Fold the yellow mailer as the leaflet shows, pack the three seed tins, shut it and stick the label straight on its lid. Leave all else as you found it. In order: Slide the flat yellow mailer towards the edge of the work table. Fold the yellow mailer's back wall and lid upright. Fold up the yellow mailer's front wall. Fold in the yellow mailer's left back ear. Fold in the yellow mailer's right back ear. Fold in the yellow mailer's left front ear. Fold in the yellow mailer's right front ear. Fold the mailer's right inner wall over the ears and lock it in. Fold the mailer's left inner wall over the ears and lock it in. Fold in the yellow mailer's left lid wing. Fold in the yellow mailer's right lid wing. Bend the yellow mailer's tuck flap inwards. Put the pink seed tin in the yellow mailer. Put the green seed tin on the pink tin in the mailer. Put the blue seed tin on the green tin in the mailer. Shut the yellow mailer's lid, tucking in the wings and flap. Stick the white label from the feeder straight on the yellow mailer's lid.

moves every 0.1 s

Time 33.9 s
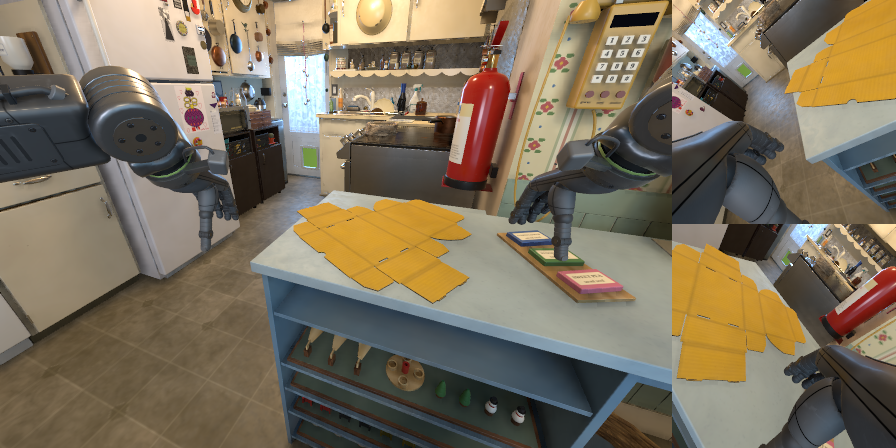C527 R572546335500600500505500600080t513490603i518589604m503590605r489590602l476588586e614519248 L454550347500600500495500400081t513510603i518411604m503410605r489410602l476412586e397515269 E503526

R500501498 L500501498
R500499498 L500499498
R500495498e495493511 L500496498e507496510
R500490498e495487511 L500490498e506490510
R499483498e495480511 L499483498e506483510
R499477498e495474511 L499477498e506477510
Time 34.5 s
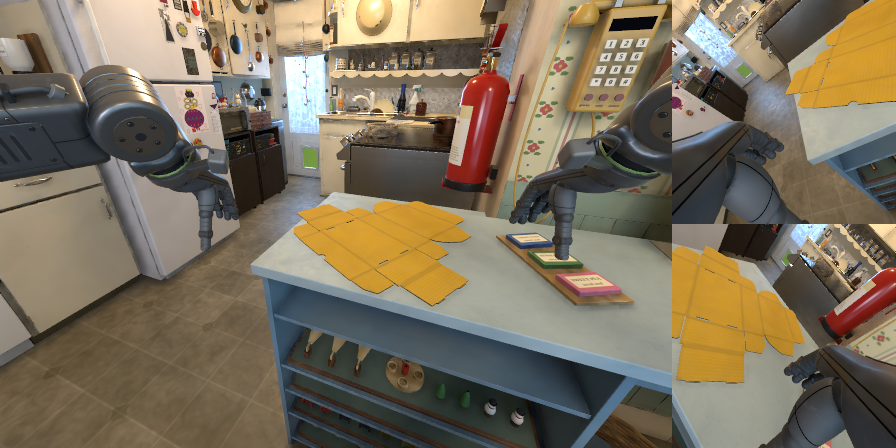C527 R572546334500600500505500600080t513490603i518589604m503590605r489590602l476588586e614519247 L454550347500600500495500400081t513510603i518411604m503410605r489410602l476412586e397515269 E503526

R500471498e494469511 L499471499e507473510
R500465498e493466511 L500465499e508470510
R500465498e493466511 L500465498e508470510
R500467498e493467511 L500467498e508471510
R499471498e494469511 L500471498e507472511
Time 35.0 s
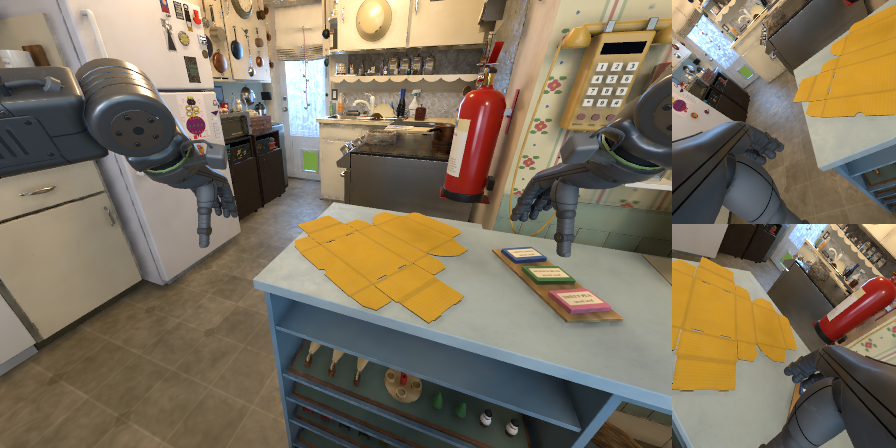C527 R572544334500600500505500600080t513490603i518589604m503590605r489590602l476588586e614519247 L454548347500600500495500400081t513510603i518411604m503410605r489410602l476412586e397515268 E503526

R500471499e494469511 L500472498e507472511
R500471499e494468512 L500471498e507472511
R500471498e494468511 L500472498e507472511
R500471498e494468511 L500471498e507472511
R499472498e494469511 L500472498e507472511
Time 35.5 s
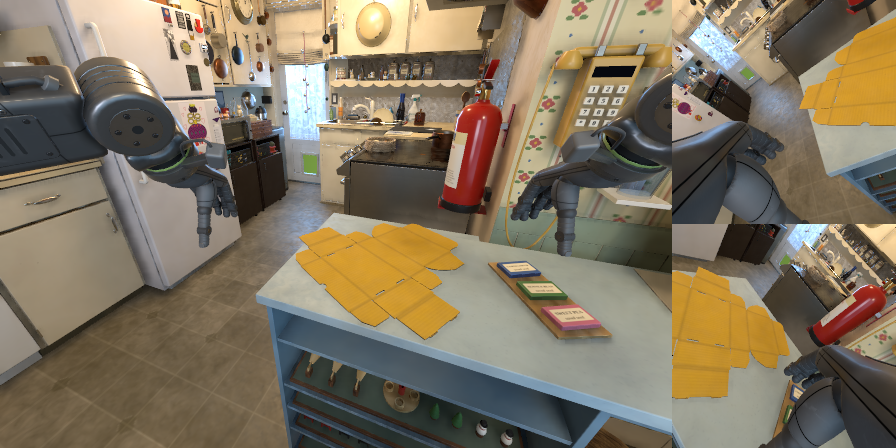C527 R572544334500600500505500600080t513490603i518589604m503590605r489590602l476588586e613519247 L454548347500600500495500400081t513510603i518411604m503410605r489410602l476412586e397515268 E503526

R499473498e494469512 L500472498e507472511
R499472498e494469512 L499472498e507472511
R500472498e495469512 L499472498e507472511
R500470498e494468512 L499470498e507471511
R500470498e494467512 L500470498e508471511
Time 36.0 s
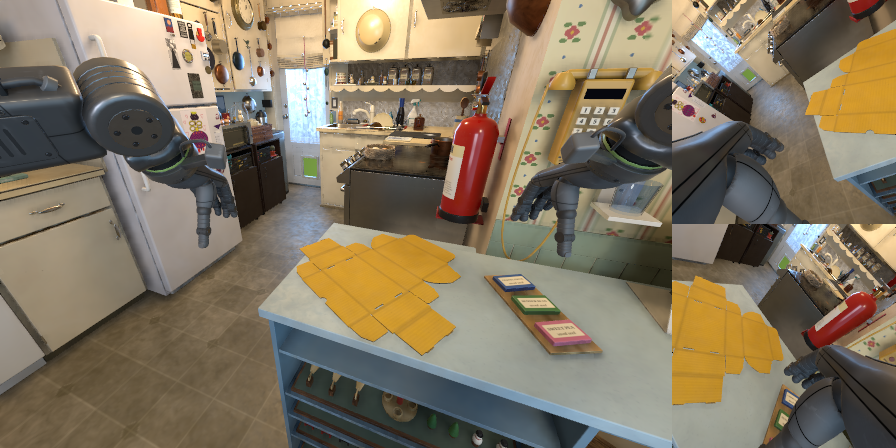C527 R572544334500600500505500600080t513490603i518589604m503590605r489590602l476588586e614519247 L454548347500600500495500400081t513510603i518411604m503410605r489410602l476412586e397515268 E503526

R500470498e494468512 L500470498e508471512
R500472498e494468512 L500472498e508472512
R500472498e494468512 L500472498e508472512
R500472498e494468512 L500472498e508472512
R499471498e494468512 L500471498e508471512
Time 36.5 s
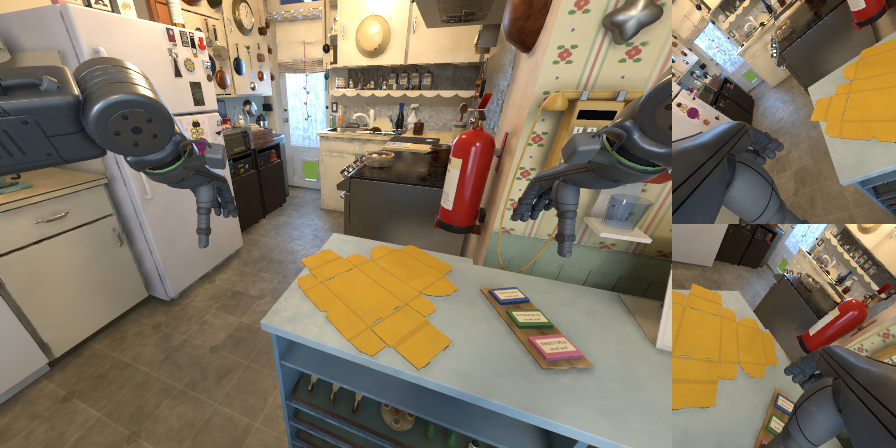C527 R572544334500600500505500600080t513490603i518589604m503590605r489590602l476588586e614519246 L454548347500600500495500400081t513510603i518411604m503410605r489410602l476412586e397515267 E503526

R499471497e494468512 L500471498e508471512
R499474497e494468512 L499474498e507472512
R500478498e495471512 L499479498e507474512
R500485498e495478512 L499485498e507481512
hold
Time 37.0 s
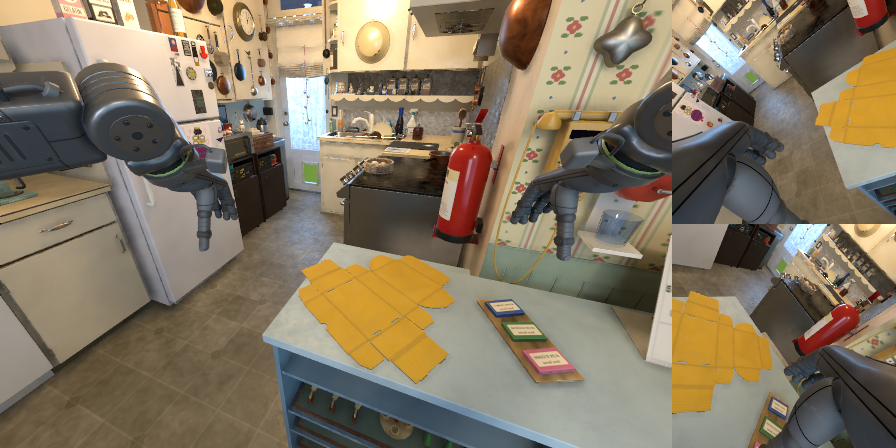C527 R571546334500600500505500600080t513490603i518589604m503590605r489590602l476588586e614519246 L454550346500600500495500400081t513510603i518411604m503410605r489410602l476412586e396515267 E503526

hold
hold
hold
L500500498
L501501499500501500500
L503504503500504500500e508506519
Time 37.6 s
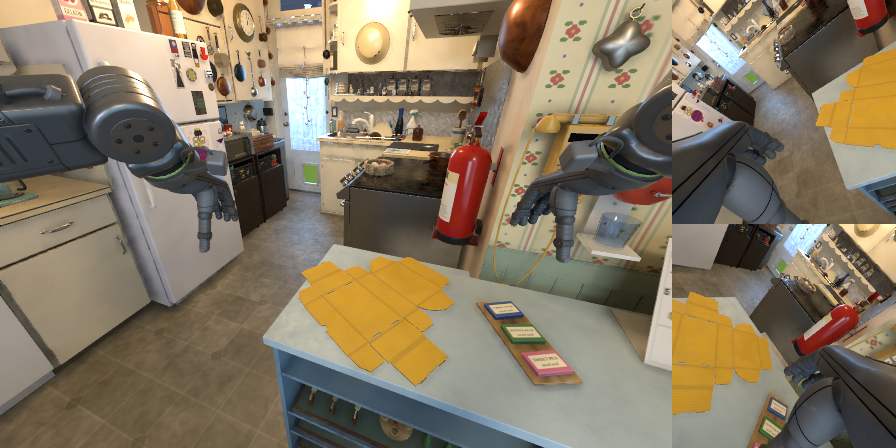C527 R571546334500600500505500600080t513490603i518589604m503590605r489590602l476588586e614519246 L454550347500600500494500400081t513510603i518411604m503410605r489410602l476412586e396515267 E503526

L507509510500507499500e508513526
R500500498 L510514517500511499500e508521533
L512521523500515498500e509530539
L512528529500517497500e508540543
L509535533501519496500e507550545
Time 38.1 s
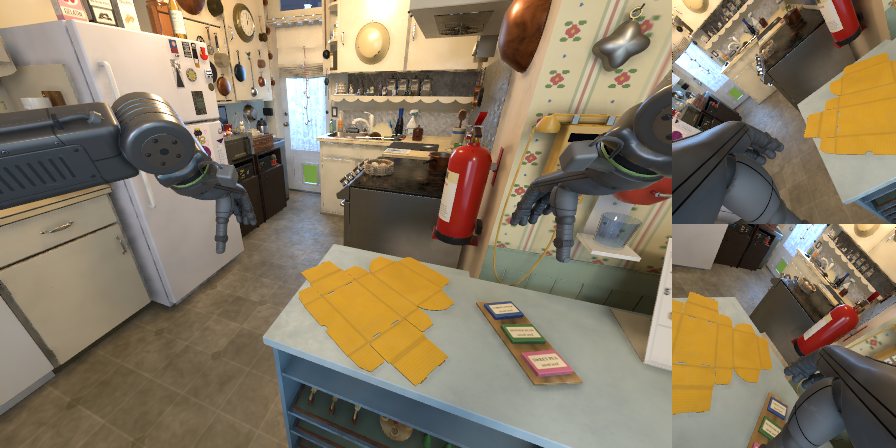C527 R572546334500600500505500600080t513490603i518589604m503590605r489590602l476588586e614519246 L458557355501600500478500402081t513510603i518411604m503410605r489410602l476412586e397522275 E503526

L504542537502519494500e507558544
L497551539502518494500e506566540
L489559539503515493500e506571535
L480566537503512494500e506574528
L470572533503509495500e505574520
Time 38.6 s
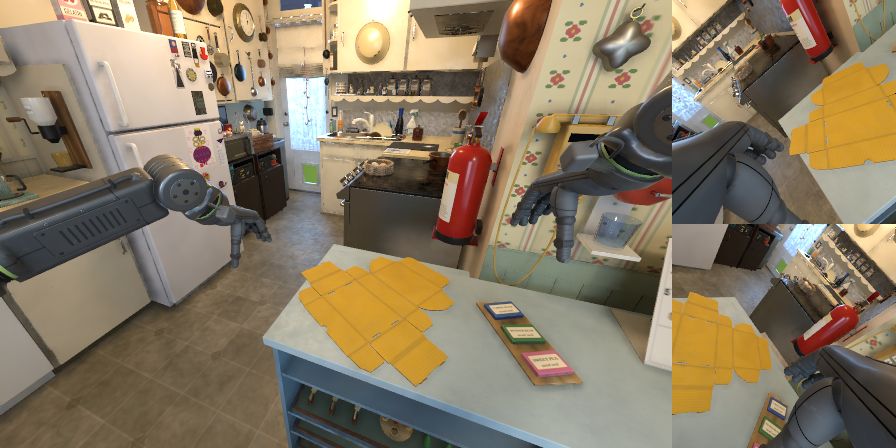C527 R572546334500600500505500600080t513490603i518589604m503590605r489590602l476588586e614519246 L457576370509600501457504410081t513510603i518411604m503410605r489410602l476412586e396545287 E503526

Re493497513 L463576527502506496500e506571513
L458576520502503497500e506567508
L457573513e506559503
L460564507501500500500e508549503
L466552503e509538502
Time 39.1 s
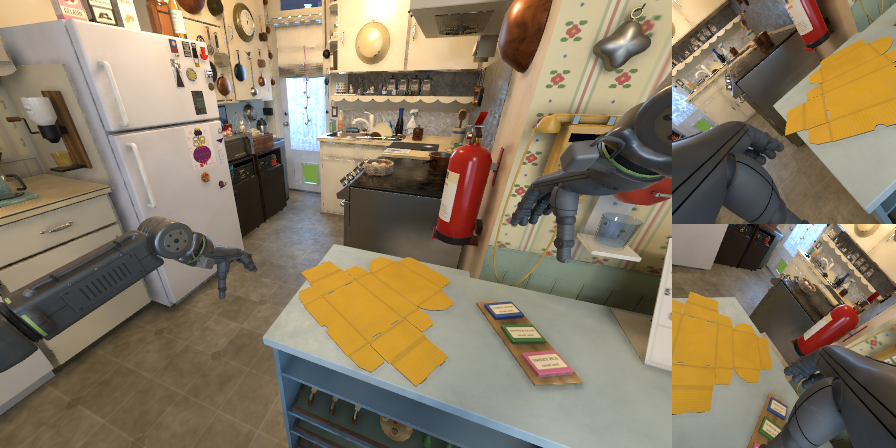C527 R572546333500600500505500600080t513490603i518589604m503590605r489590602l476588586e614519246 L442603378512599502454507412081t513510603i518411604m503410605r489410602l476412586e394568286 E503526

L475537500e510527504
L485522498
L493511498
hold
hold
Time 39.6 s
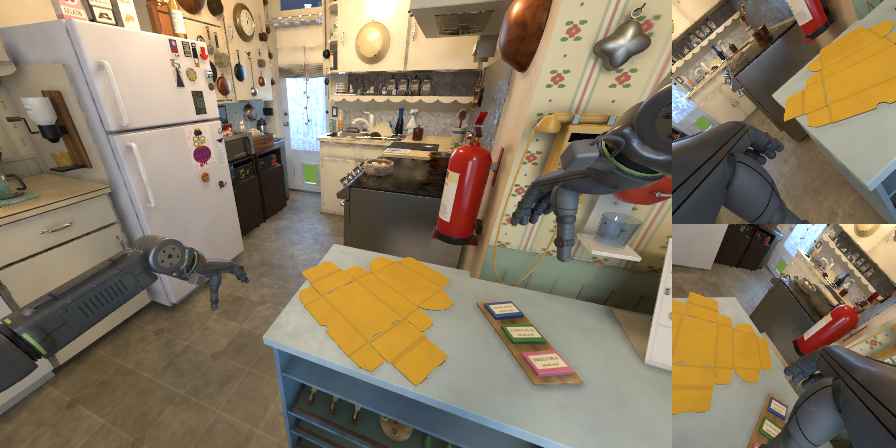C527 R572546334500600500505500600080t513490603i518589604m503590605r489590602l476588586e614519246 L437611378511599502454507412081t513510603i518411604m503410605r489410602l476412586e393574284 E503526

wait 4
L501499496
hold
hold
L500500497
hold
hold
R500501498
R497508500500502499500
